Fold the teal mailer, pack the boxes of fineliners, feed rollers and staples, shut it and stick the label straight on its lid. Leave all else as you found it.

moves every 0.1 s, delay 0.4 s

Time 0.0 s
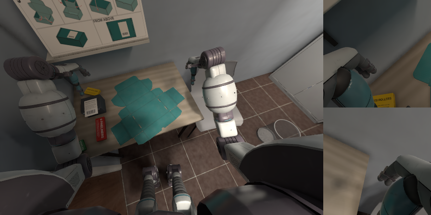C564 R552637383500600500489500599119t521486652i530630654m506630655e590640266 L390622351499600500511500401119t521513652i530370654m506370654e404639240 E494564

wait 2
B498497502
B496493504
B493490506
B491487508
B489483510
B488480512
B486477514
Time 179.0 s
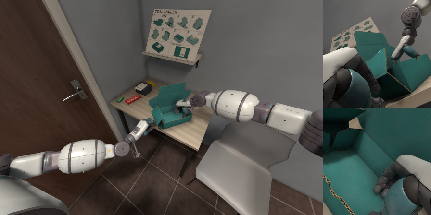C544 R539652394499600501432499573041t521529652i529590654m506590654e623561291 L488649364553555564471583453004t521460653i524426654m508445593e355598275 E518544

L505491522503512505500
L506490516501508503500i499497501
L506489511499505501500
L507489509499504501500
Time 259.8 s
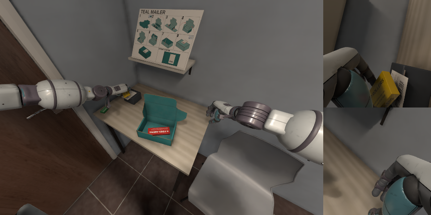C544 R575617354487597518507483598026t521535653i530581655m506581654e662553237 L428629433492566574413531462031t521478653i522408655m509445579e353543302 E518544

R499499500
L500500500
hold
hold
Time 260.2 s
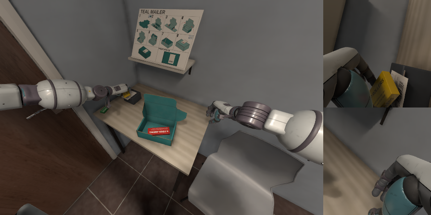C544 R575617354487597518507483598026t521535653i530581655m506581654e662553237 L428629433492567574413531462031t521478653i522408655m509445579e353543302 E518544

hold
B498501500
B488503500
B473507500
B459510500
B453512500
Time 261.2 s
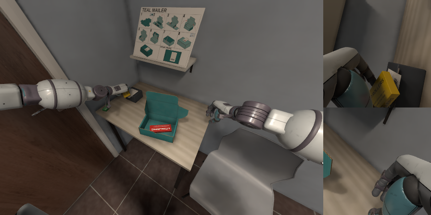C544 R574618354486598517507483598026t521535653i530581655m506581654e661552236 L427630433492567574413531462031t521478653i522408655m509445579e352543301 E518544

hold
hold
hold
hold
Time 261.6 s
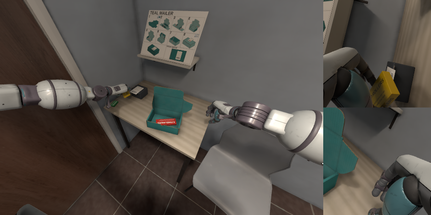C544 R575616355487597519507482598026t521535653i530581655m506581654e663553239 L428628434492566575413532462031t521478653i522408655m509445579e354544304 E518544

hold
hold
hold
hold
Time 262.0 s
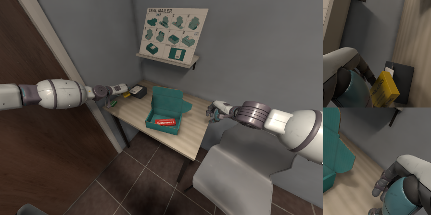C544 R574617354487597518507483598026t521535653i530581655m506581654e661552237 L428629433492567574413531462031t521478653i522408655m509445579e352543302 E518544

L501499498
L505498491499497500500t500488498
L510499483497495500500e500486501
L514498478497493500500e498486498
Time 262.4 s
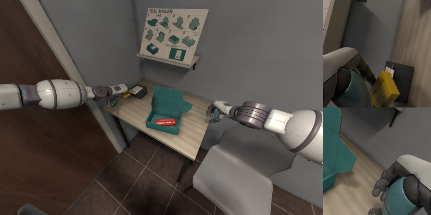C544 R574617354487597518507483598026t521535653i530581655m506581654e661552237 L428629433492567574413531462031t521478653i522408655m509445579e352543302 E518544

L514499475496492501500e498490498
L515498474496491501500e497496496
L515499473495491501500e497501496
L515499472495491501500e498502497
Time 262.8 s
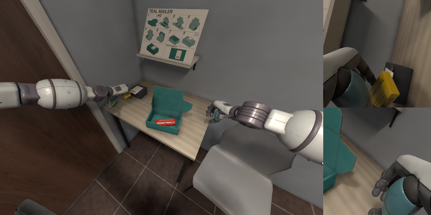C544 R574617354487597518507483598026t521535653i530581655m506581654e662553237 L430628430489568573414531459031t521478653i522408655m509445579e353540302 E518544

L515500472495491501500e500500500
L515498473496491500500e501496502
L516498474496492500500
L515499473495492501500
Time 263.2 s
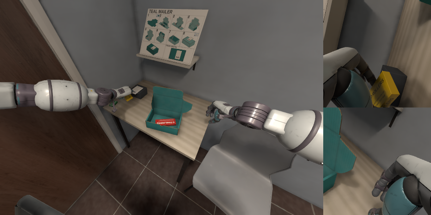C544 R574617355487597518507482598026t521535653i530581655m506581654e662553237 L435628420480571567420528447031t521478653i522408655m509445579e351539301 E518544

L516497474495491501500
L515499473495491501500
L516499473496491501500
L516499474496491501500
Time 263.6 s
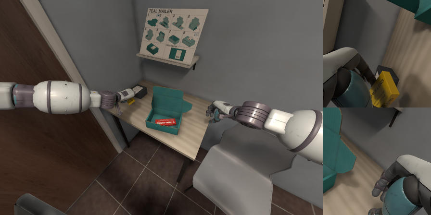C544 R574617354487597518507483598026t521535653i530581655m506581654e662552237 L440627408472575560427523436031t521478653i522408655m509445579e352537301 E518544

L516499474496491501500
L516498474495491501500e512495515
L515498474495491501500e514495516
L516498474496491501500e516495518
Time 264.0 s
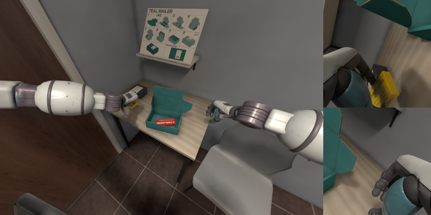C544 R574617354487597518507483598026t521535653i530581655m506581654e662552237 L446627396464578551435518426031t521478653i522408655m509445579e354537304 E518544

L515500473496491501500
L516498474496491501500
L516498474495491501500
L516498474495491501500
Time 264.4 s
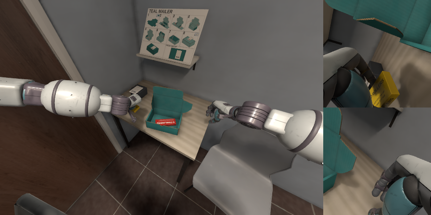C544 R574617354487597518507482598026t521535653i530581655m506581654e662553237 L452626385458581541444513418031t521478653i522408655m509445579e359536310 E518544

L516498474496491500500
L518499476496492500500e524499520
L521500480497493501500e528498523
L525500482497495501500e531501523
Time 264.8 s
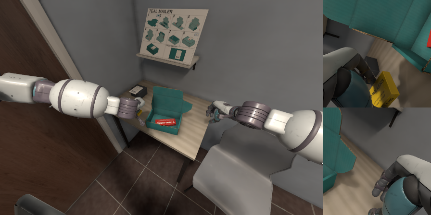C544 R574617354487597518507483598026t521535653i530581655m506581654e662553237 L458626374453582531455508411031t521478653i522408655m509445579e366536317 E518544

L526500483497495501500e532503522
L527501486498496501500e532502522
L529501491499498500500e535499521
L531502494e536497520
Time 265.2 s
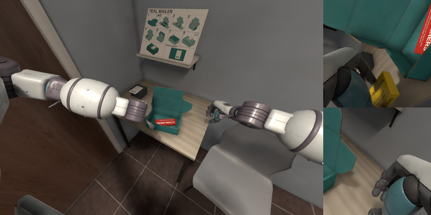C544 R574617354487597518507483598026t521535653i530581655m506581654e662552237 L466625363449584521466503406031t521478653i522408655m509445579e378536327 E518544

L532501495e536498518
L531503497e535503516
L530502501e533503514
L530502504e532502513
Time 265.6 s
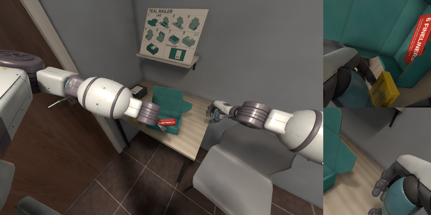C544 R574617354487597518507483598026t521535653i530581655m506581654e662552237 L475626358448584517470500405031t521478653i522408655m509445579e388537334 E518544

L531501506
L529502508
L526502513
L523502518
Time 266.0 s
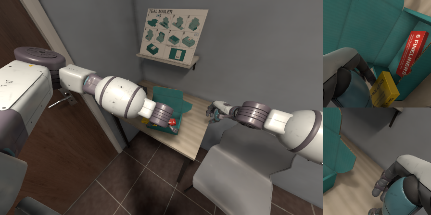C544 R574617354487597518507483598026t521535653i530581655m506581654e662553237 L488627357448584516470500405031t521478653i522408655m509445579e402537341 E518544

L523503520e521502505
L521510520e521503505
L518520519e519509504
L511529516e514517502
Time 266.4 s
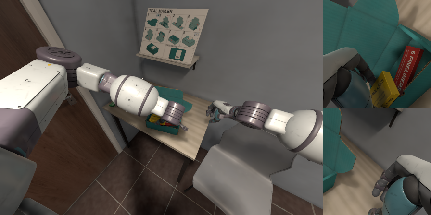C544 R574617354487597518507483598026t521535653i530581655m506581654e661552237 L500627360448584516470500405031t521478653i522408655m509445579e413538345 E518544

L506530512e510516501
L501530506e504521499
L499528502e501523498
L499519500e499517498
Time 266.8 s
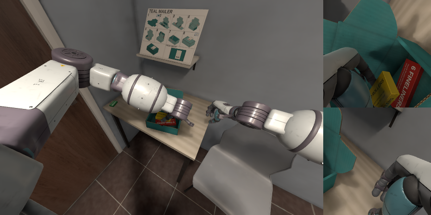C544 R574617354487597518507483598026t521535653i530581655m506581654e661552237 L509634369448584516470500404031t521478653i522408655m509445579e424542347 E518544

L500509500
hold
hold
hold
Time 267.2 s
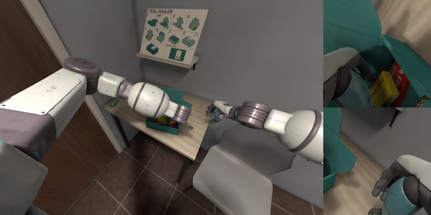C544 R574617354487597518507483598026t521535653i530581655m506581654e662553237 L510644371448584516470500405031t521478653i522408655m509445579e425549347 E518544

L500502500
L500504500
L500506500
L500506500
L500506500
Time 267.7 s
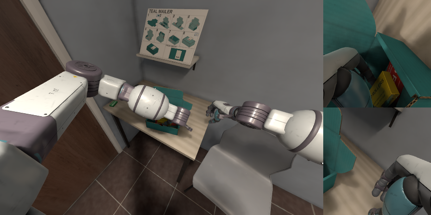C544 R574617354487597518507483598026t521535653i530581655m506581654e662553237 L510646371448584516470500405031t521478653i522408655m509445579e425551347 E518544

L500506500
L500500500
hold
hold
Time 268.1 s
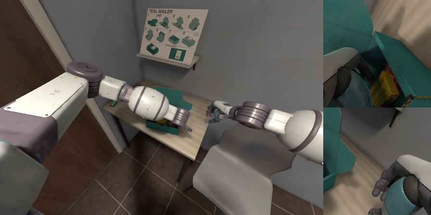C544 R574617354487597518507483598026t521535653i530581655m506581654e662553237 L510648371448584516470500405031t521478653i522408655m509445579e425552347 E518544

hold
hold
hold
Lt501492500i501508499
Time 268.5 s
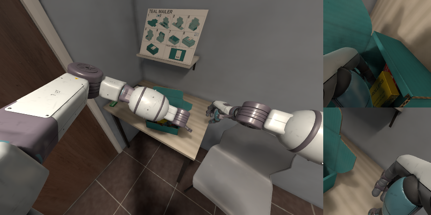C544 R574617354487597518507483598026t521535653i530581655m506581654e662553237 L510649372448584517470500405031t520478653i522408654m509445579e425552347 E518544

Lt500498500i500502500
Lt500501500i500499500
hold
Li500499500
Lt500501500
Lt500503500i500497500
hold
Lm500500501
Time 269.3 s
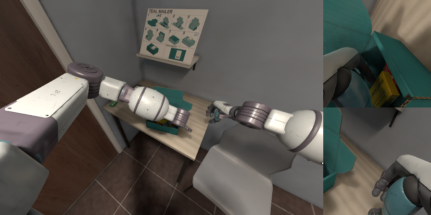C544 R574617354487597518507483598026t521535653i530581655m506581654e662553237 L510649372448584516470500405034t520480653i521406655m509445579e425552347 E518544

Lt501500500i500498500m500501506
Li500499500m500500507
Lm500500507
Lm500500507
Lm500500506
Lm500500505
L500496500t500502500i500498500
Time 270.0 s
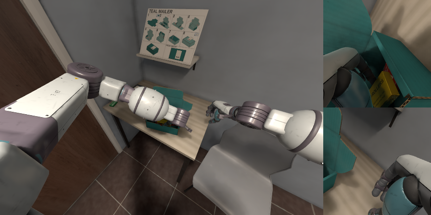C544 R574617354487597518507483598026t521535653i530581655m506581654e662553237 L510649372448584516470500405038t521482653i521403655m509446584e425552347 E518544

L499483499t500505500i500494500
L499468497t500509500i500491500e494482501
L497457492t501511501i500489500e491474501
L492455486t501511501i500490500
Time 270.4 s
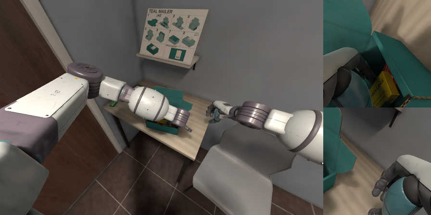C544 R574617354487597518507483598026t521535653i530581655m506581654e662553237 L510649372448584516470500405037t521482653i521403655m509445591e425552347 E518544

L478467477t500507500i500493500
L465483469499500501500e466492491
L456494469499505501500e457494486
L457497475500510501500e451491483
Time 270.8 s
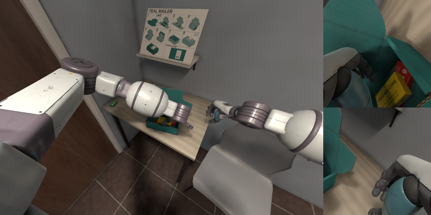C544 R574617354487597518507483598026t521535653i530581655m506581654e662552237 L509635369449584517470501405053t521492653i521392655m509445593e421543346 E518544

L465499486500515501500e451491481
L475498497500518501500e453489480
L481498503499520500500e455488477
L482499504499520500500e455489475
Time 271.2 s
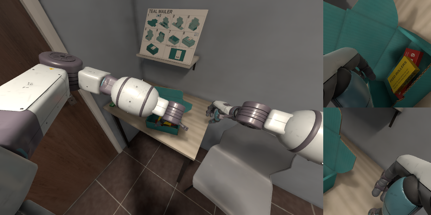C544 R574617354487597518507482598026t521535653i530581655m506581654e662553237 L498628360449584518467500406060t521497653i521387655m509445593e409541343 E518544

L481498505500520500500e452492471
L478498506500521500500e449494465
L471498510499521499500e445493456
L463499513499520499500e438501445
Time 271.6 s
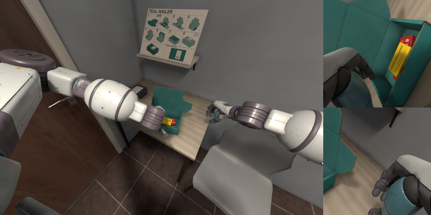C544 R574617354487597518507483598026t521535653i530581655m506581654e662553237 L486627357455584532442500418060t521497653i521387655m509445593e386536332 E518544

L452500517499516499500e437509436
L448501521500511499500e446508439
L456501523500504498500e466502457
L468503521499499498500
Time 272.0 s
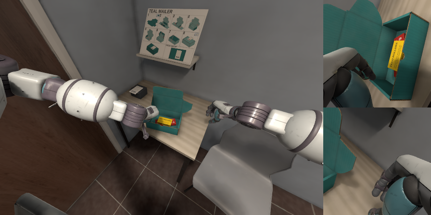C544 R574617354487597518507483598026t521535653i530581655m506581654e662553237 L476626361466584543421499438060t521497653i521387655m509445593e364534316 E518544

L475503521499496499500
L476504520499494499500
L477504520499493499500
L476504522499492499500
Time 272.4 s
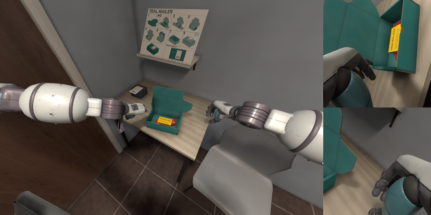C544 R575617354487597518507483598026t521535653i530581655m506581654e662553237 L460627368473584547414500449060t521497653i521387655m509445593e351536299 E518544

L477504522499492499500
L478504522499492499500
L478505522499492499500
L478505522499492499500
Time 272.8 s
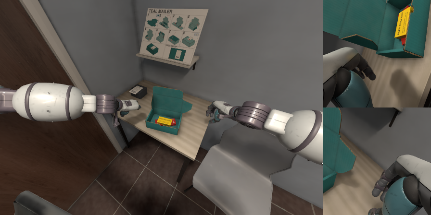C544 R574617354487597518507483598026t521535653i530581655m506581654e661553237 L450628376471585543418501443060t521497653i521387655m509445593e347536294 E518544

L478504522500492499500e502497503
L478503522500492499500
L478503523500491499500
L477505522499491499500
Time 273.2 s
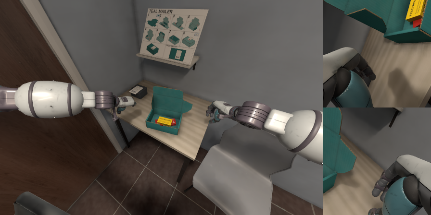C544 R574617354487597518507483598026t521535653i530581655m506581654e662553237 L441630385468586538425501434060t521497653i521387655m509445593e346537294 E518544

L477505522499492499500
L477504522499492499500
L478504522499492499500
L478503522499492499500
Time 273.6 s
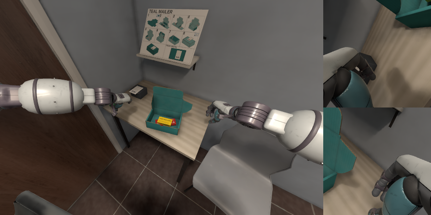C544 R574617354487597518507483598026t521535653i530581655m506581654e662553237 L431632394465587534433502426060t521497653i521387655m509445593e347536295 E518544

L478504522499492499500e506497509
L478504522500492499500
L478504523500492499500
L477503522499491498500
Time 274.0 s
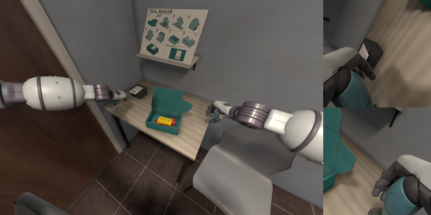C544 R574617354487597518507483598026t521535653i530581655m506581654e662553237 L422634402463589528442501418060t521497653i521387655m509445593e349537297 E518544

L477504522499491499500
L475505524499491499500
L469508531499489499500e513499516
L466513534499488498500e516499519
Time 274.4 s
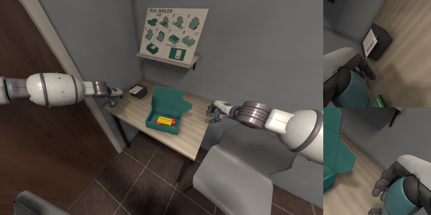C544 R574616354487597518507483598026t521535653i530581655m506581654e662552237 L413635411461589522452501412060t521497653i521387655m509445593e350535300 E518544

L475521525500491499500
L488529511500496500500
L497519503
hold
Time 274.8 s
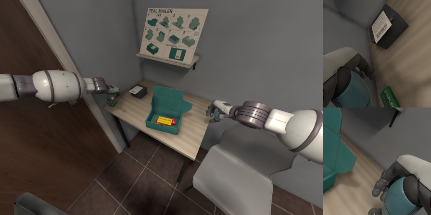C544 R574617354487597518507482598026t521535653i530581655m506581654e662552237 L400639423461591514467500406060t521497653i521387655m509445593e356536307 E518544

L501500498
hold
hold
L501502500
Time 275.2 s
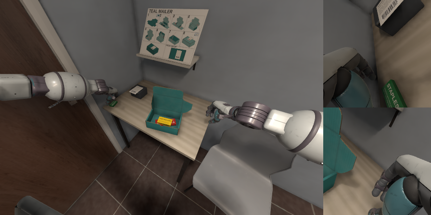C544 R574618354487597518507483598026t521535653i530581655m506581654e662553237 L395647428461591511472499404060t521497653i521387655m509445593e359539310 E518544

L502504499
L502505497500501500500
L502504497
L502504498500501500500
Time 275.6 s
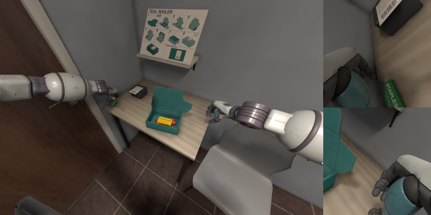C544 R574617354487597518507483598026t521535653i530581655m506581654e662553237 L395647428460591511472500404060t521497653i521387655m509445593e359539310 E518544

L502504499
L501505499
L500505500
L500505500
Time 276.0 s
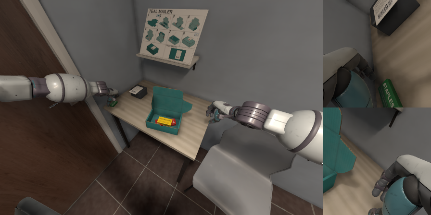C544 R574617354487597518507483598026t521535653i530581655m506581654e662553237 L396649427461591512471500404060t521497653i521387655m509445593e359540310 E518544

L500505500
L501506500
L500506500
L500505500
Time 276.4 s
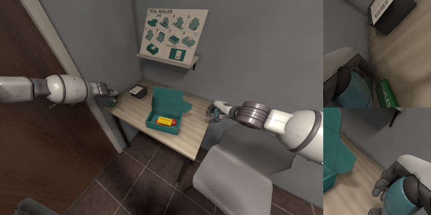C544 R574617354487597518507483598026t521535653i530581655m506581654e662553237 L397651426461591512471500404060t521497653i521387655m509445593e359540311 E518544

L500505500
L500505500
L500500500
Lt502500500
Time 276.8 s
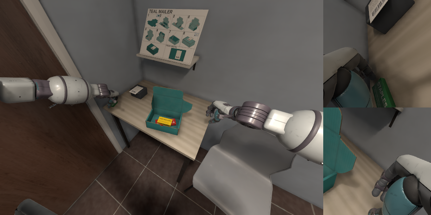C544 R574617354487597518507483598026t521535653i530581655m506581654e662553237 L397653426461591512471500404060t521497653i521387655m509445593e360541311 E518544

hold
hold
hold
hold
